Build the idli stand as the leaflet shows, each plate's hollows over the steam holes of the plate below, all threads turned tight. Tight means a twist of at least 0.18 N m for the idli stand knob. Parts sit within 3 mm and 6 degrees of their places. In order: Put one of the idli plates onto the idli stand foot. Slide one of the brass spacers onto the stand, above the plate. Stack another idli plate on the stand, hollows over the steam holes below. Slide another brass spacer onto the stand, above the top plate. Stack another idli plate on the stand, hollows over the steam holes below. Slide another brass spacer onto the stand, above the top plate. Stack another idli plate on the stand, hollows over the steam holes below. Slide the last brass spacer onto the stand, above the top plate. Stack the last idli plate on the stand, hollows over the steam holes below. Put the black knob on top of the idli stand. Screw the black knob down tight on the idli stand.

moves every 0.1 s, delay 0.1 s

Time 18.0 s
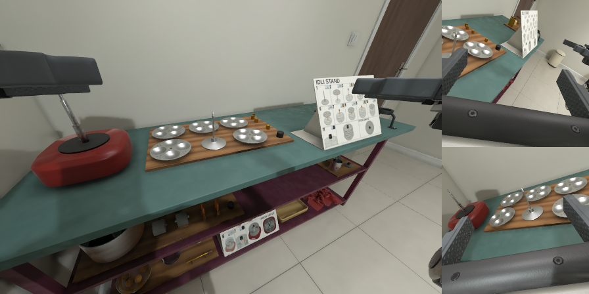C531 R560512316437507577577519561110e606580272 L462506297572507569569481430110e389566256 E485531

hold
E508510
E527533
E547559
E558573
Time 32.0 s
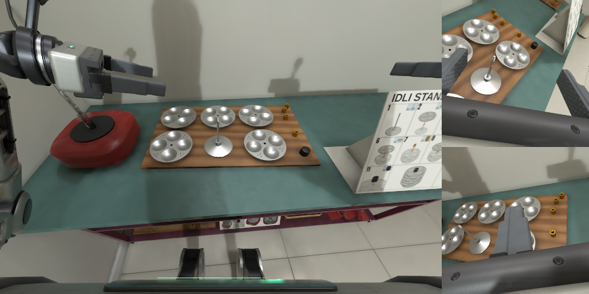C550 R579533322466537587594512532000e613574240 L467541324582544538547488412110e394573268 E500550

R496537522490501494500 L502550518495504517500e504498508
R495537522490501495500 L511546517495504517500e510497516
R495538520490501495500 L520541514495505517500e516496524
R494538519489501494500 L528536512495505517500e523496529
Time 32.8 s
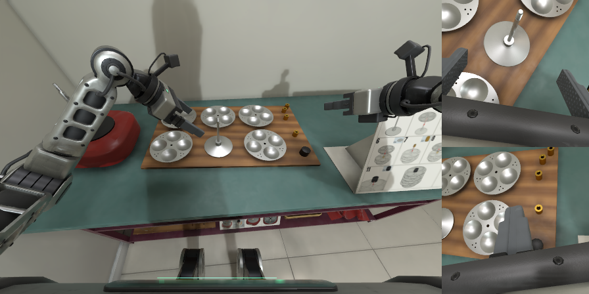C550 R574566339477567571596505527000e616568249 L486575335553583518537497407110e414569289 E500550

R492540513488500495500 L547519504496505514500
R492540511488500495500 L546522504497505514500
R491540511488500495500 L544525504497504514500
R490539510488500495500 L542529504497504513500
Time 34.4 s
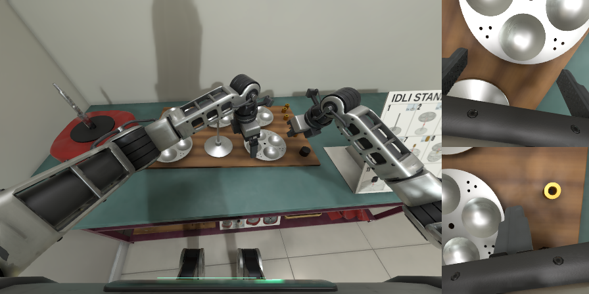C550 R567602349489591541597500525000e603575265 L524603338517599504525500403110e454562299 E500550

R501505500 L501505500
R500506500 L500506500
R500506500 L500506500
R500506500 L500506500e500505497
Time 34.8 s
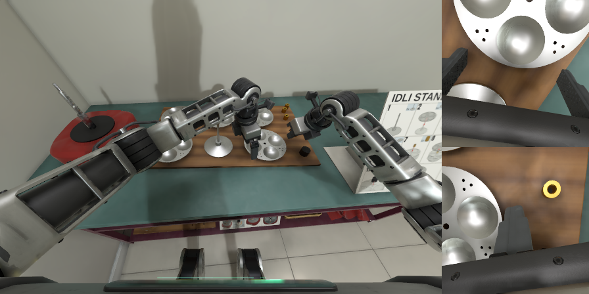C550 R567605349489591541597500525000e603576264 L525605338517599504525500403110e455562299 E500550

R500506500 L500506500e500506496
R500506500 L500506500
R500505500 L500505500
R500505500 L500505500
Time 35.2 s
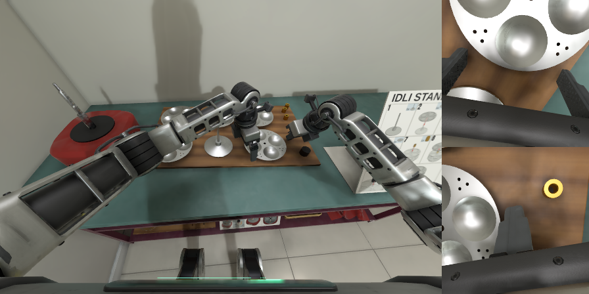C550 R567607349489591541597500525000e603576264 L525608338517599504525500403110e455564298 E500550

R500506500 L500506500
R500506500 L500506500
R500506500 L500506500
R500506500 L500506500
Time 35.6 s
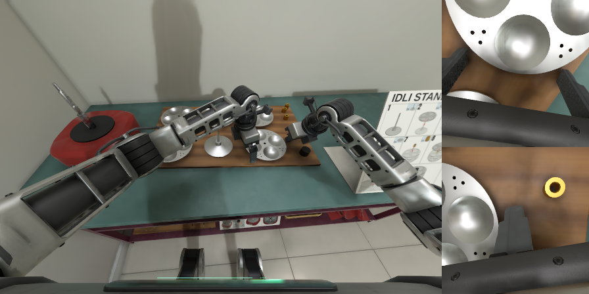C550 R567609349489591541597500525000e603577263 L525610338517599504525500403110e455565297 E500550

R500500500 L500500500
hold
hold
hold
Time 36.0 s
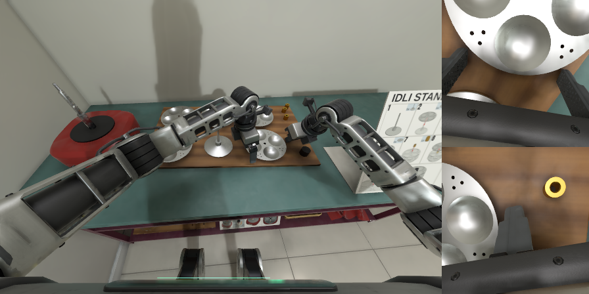C550 R567609349489591541597500525000e603577263 L525610338517599504525500403110e455565298 E500550

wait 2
R497500499 L503500501500501499500
R494499499500501500500 L506499502
R493499498 L508499502501501500500
R494499499 L507499501
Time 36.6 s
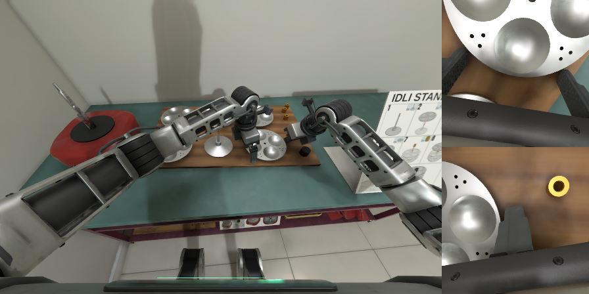C550 R566609349490591541597500524000e602577264 L526610338517598504524500403110e457564298 E500550

R495500499 L505500501500500500500
R495500499 L505500501
hold
hold
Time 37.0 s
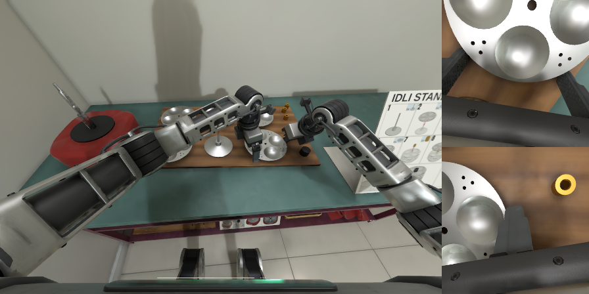C550 R565609349491591541597499524000e602578264 L528610339516599504524500403110e458563298 E500550

R494487499 L502486501
R491472498 L500471501501501499500
R485461497499501501500 L493459501501502499500
R480458496499502501500 L487456501500503498500
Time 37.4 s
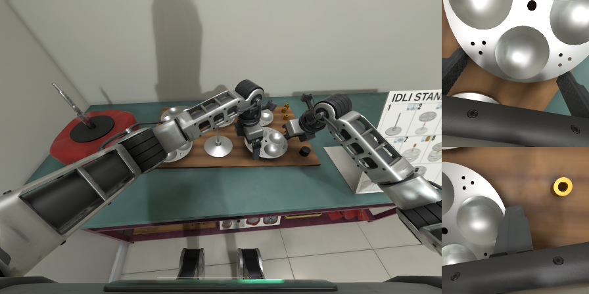C550 R563602348491591541597499523000e601575268 L526603339516599504523500403110e456560300 E500550

R476455496500502501500 L484455502500504498500
R475455496500503501500e493481526 L483454502500504498500
R473457496500503502500e498471528 L480455502501504499500e481477510
R470460495500503502500e499466528 L477458503501505499500e474468510
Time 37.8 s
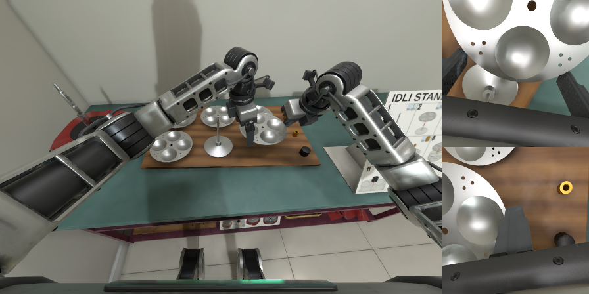C550 R555583347494591542599498517000e599567278 L518584340516599503518500402110e448552304 E500550

R465466494499504502500e494466528 L472465503500506499500e468467508
R460472493499505502500e488467528 L467472503500507498500e464471504
R455483493500506501500e483470527 L462483503500508498500e462481499
R452493492500507501500e479473525 L460492503500509499500e463492495
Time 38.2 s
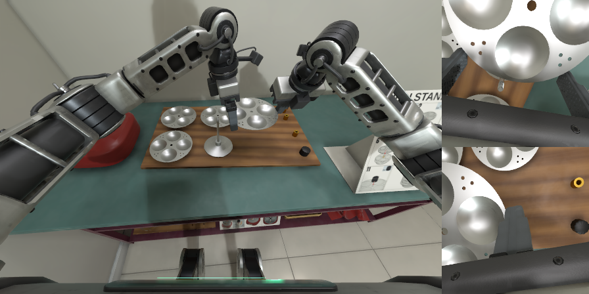C550 R542570346498591542600499508000e595553290 L503571341517599502509501400110e433540306 E500550

R451499492500507502500e476474523 L459499503500509499500
R453502493500507502500e474476521 L462502503500508499500
R464507494500505502500e479487514 L472507502500506499500
R476510496500502502500 L485510501500504499500
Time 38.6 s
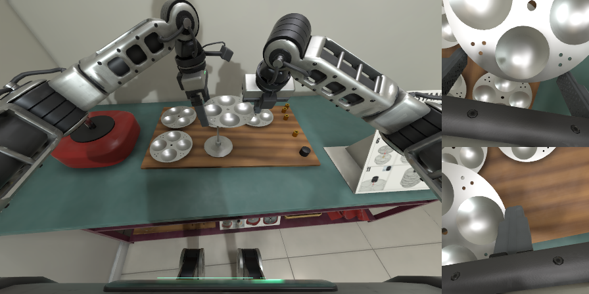C550 R524570343503591542600498496000e586544298 L485571343516599500498500400110e420541303 E500550

R487507498 L495507500
hold
L503499499500501498500
hold
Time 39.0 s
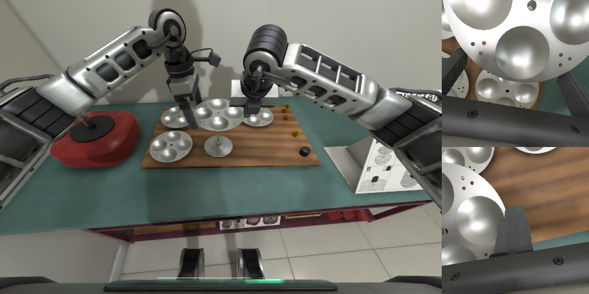C550 R520573342504591542600499494000e584545299 L482573343516599500495500400110e418542302 E500550

hold
R495502499500500501500 L504503499
R495505498 L503505499500501499500
R495506499 L503506500
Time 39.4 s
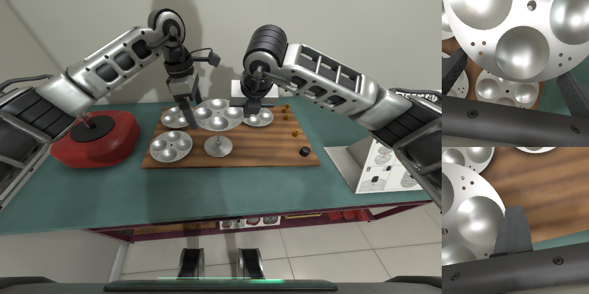C550 R520573342504591542600498493000e584545299 L482574343517599499495500400110e418542302 E500550

R496505499 L504505500
R496505499 L504505499
R496505499 L504504499
R496505499 L504504499
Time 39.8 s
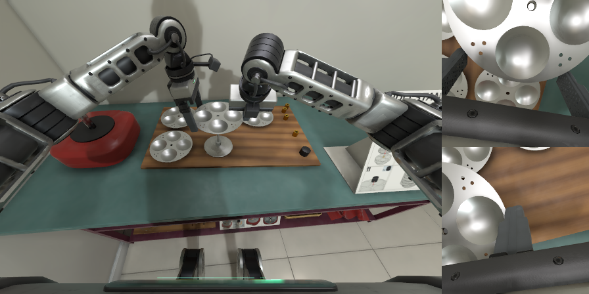C550 R520576342504591542600499493000e584547298 L482577343516599499494500400110e418543302 E500550

R496504499 L504504499
hold
R496500500
L504500500
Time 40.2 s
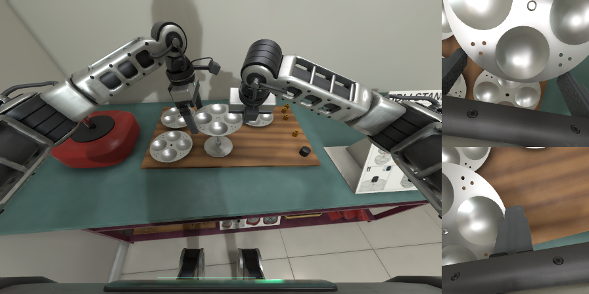C550 R520577342504591542600499493000e584547298 L482578343516599499495500400110e418544301 E500550

hold
hold
R496514499 L504513499
R496529499 L504528499
R496538499 L504538500
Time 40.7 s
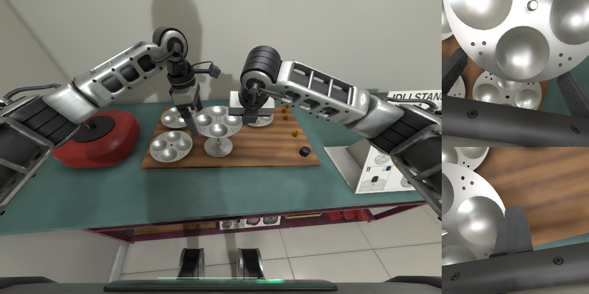C550 R520583342504591542600499493000e585550297 L482584343516599499494500400110e417547301 E500550

R496541499 L503541500
R496539499 L503539500
R496534499 L503535500
R496526498 L503526500
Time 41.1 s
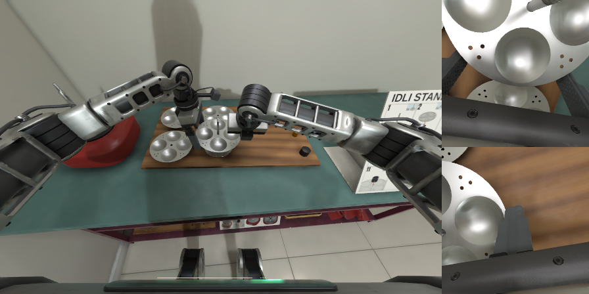C550 R520600342504591542600499494000e585557294 L482601343517599499494500400110e417554298 E500550

R496518498 L503517500
R498509499 L501508501
R501502499 L499503501500500499500
R505499499500500501500 L495500501
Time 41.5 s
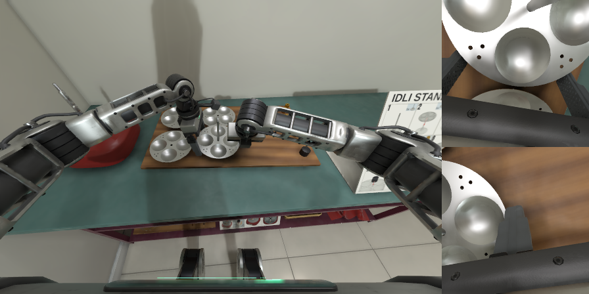C550 R520605342503591542600499494000e586559293 L482605343517598499493500400110e417556298 E500550

R507500499 L492499500
R505500500 L494500500
R502500500
hold
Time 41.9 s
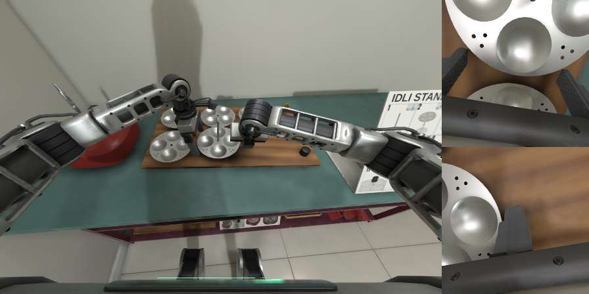C550 R522604342503591542600500494000e587559292 L480605344518598499494500400110e416556297 E500550

hold
R505494500 L491492499500497500500
R511489500500499500538 L482484497500493500500
R518489501500498500500 L480486494500488500500
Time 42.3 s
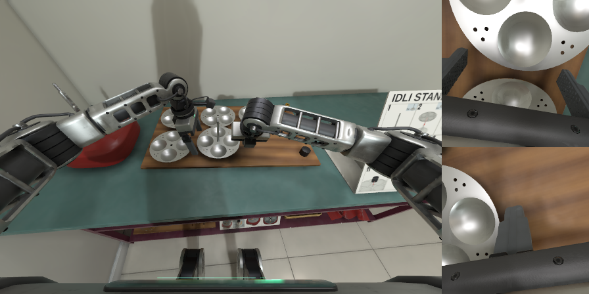C550 R524602341503591542600500494006e590558291 L476602343518598500498500400110e412555296 E500550

R525492504501496500500 L482493491500484500500
R529495507501494500500 L483498490500483500500
R531498508501493500500 L483498491500482500500
R531500509501493500500 L484499490500482500500
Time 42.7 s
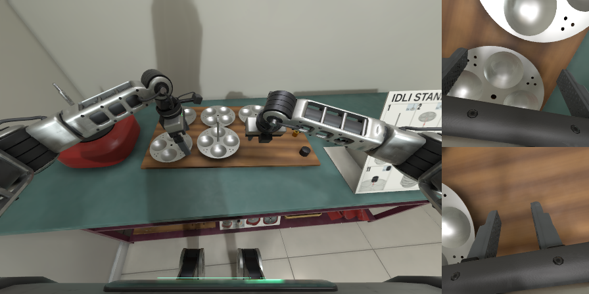C550 R536600344499590543600500502038e600555285 L468600339517598504523500403110e404555291 E500550

R531501509501493500500 L484499490500482500500
R531500509502494500500 L484499490500482500500
R532500509502494500500 L483499491499482500500
R532500509501493500500 L483498491499483500500
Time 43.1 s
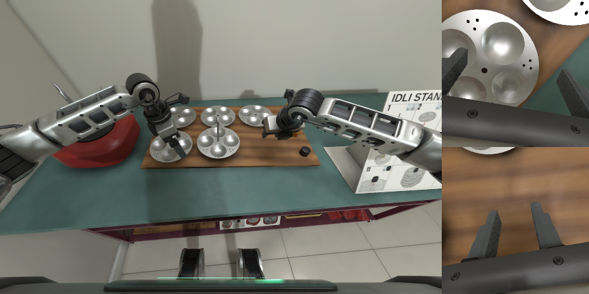C550 R550600348495589545599500512038e609552278 L461599335516598509549500413110e397555285 E500550

R531500509501493500500 L483498490500483500500
R530499509501493500500 L484499490500482500500
R531500508501493500500 L484499490500482500500
R531500508502494501500 L483498490500482500500
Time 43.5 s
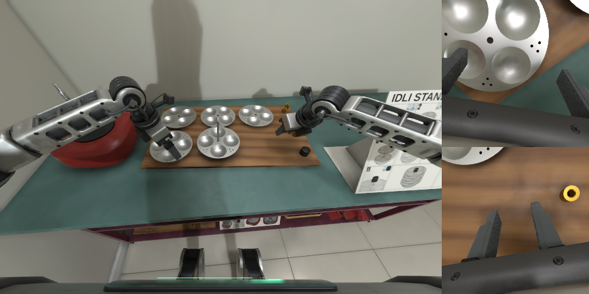C550 R563600351490588545597500523038e615549271 L454599331513598513570500429110e391554280 E500550

R530500508502494501500 L483498490500483500500
R526499508501494500500 L484499491499483500500
R522500507501495500500 L485499491499484500500
R516500505501496500500 L488499493500487500500
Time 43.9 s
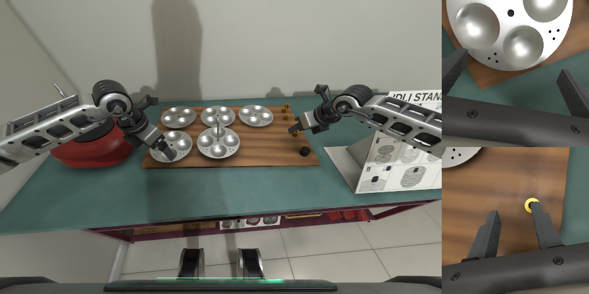C550 R575600354485587546595500531038e618547266 L447598327509598515586500449110e386553274 E500550

R512500503 L492499495500491500500
R506500501500499500500 L496500498
hold
L500500500500500500500
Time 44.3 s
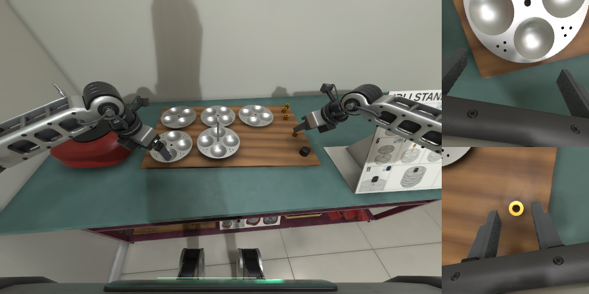C550 R578600355484587546594500533038e619546265 L445598326508598516590500456110e384552272 E500550

hold
R499501501
R498510504e497501505
R497519507
R498521506
R499518503
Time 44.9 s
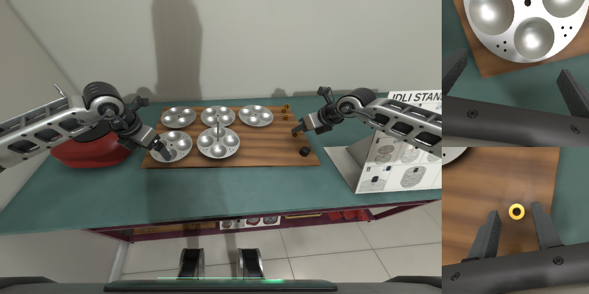C550 R577605357484587546594500533038e617548268 L445598325508598516590500456110e384552272 E500550

R500510501
R500504500
hold
hold
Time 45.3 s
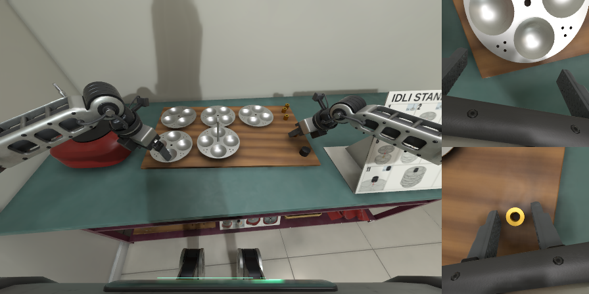C550 R577609358484587546594500533038e617549268 L445598326508598516590500456110e384552272 E500550

R500499500500500500462
hold
hold
R500500500
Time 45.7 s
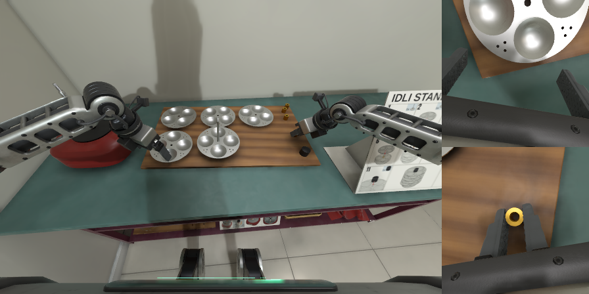C550 R577609358484587546594500533019e617549268 L445598326508598516590500456110e384552272 E500550

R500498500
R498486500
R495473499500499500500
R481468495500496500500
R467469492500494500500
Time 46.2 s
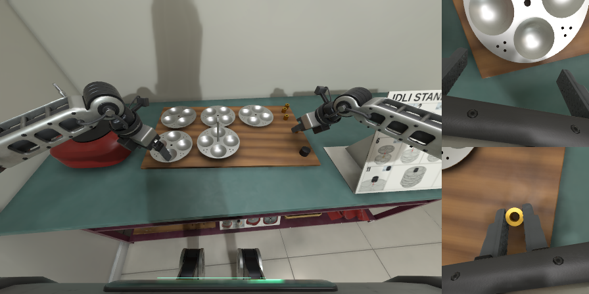C550 R573600357483587546593500536019e617547268 L445598326508598516590500456110e384552272 E500550

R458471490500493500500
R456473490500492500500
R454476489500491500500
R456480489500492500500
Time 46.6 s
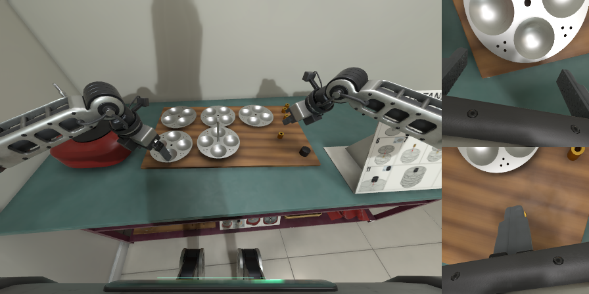C550 R554588352478587544589500546000e614545274 L445598326508598516590500456110e384552272 E500550

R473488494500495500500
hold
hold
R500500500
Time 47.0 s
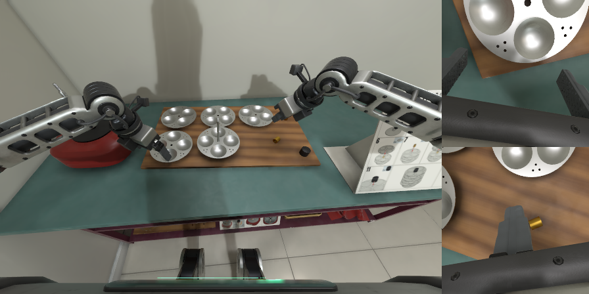C550 R547585351476587543587499550000e612545277 L445598326508598516590500456110e384552272 E500550

R500499500500500500536
R500497499498497499500
R500493498496492497500
R500489498494489495500
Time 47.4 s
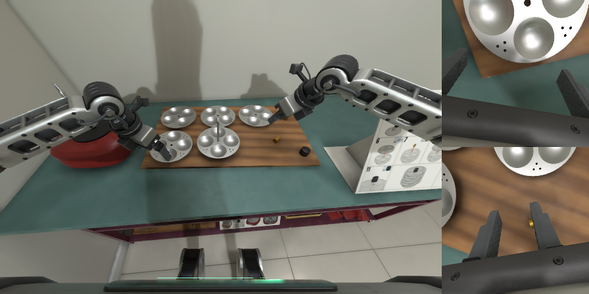C550 R547583350475589539584499555036e611544278 L445598326508598516590500456110e384552272 E500550

R501487497492487494500
R501487496491486493500
R502487496492485493500
R502487496492485493500
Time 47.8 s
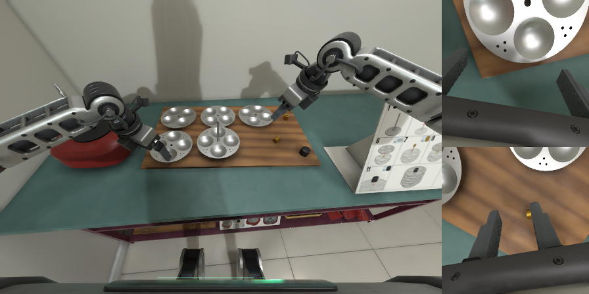C550 R548577349478595523571499571036e607540284 L445598325508598516590500456110e384552272 E500550

R502487497493485492500
R502488497494485491500
R503489497494486491500
R503489497494486491500
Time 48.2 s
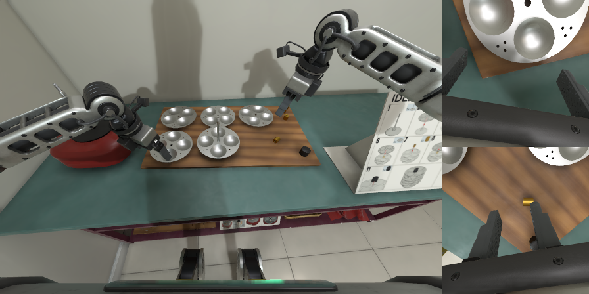C550 R549572348486599509553500585036e602536289 L445598326508598516590500456110e384552272 E500550

R503490498495486491500
R503492498495486490500
R503493498496485490500e489485509
R503494499497485490500e490482507 Le500500500
